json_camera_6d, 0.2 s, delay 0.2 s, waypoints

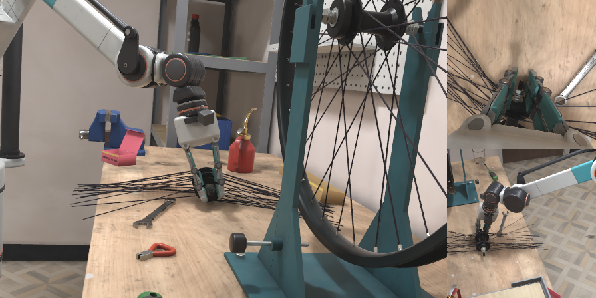R -26 84 981, 22 97 -2, -97 22 -9, 23. Camera 275, 10 -98 -15
{"arm": {"position": [-0.026, 0.084, 0.981], "rotation": [0.083, -0.037, -0.996, -0.971, 0.222, -0.089], "gripper": 0.023}}

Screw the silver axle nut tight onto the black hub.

{"arm": {"position": [-0.032, 0.085, 0.979], "rotation": [-0.045, 0.044, -0.998, -0.604, 0.795, 0.062], "gripper": 0.023}}
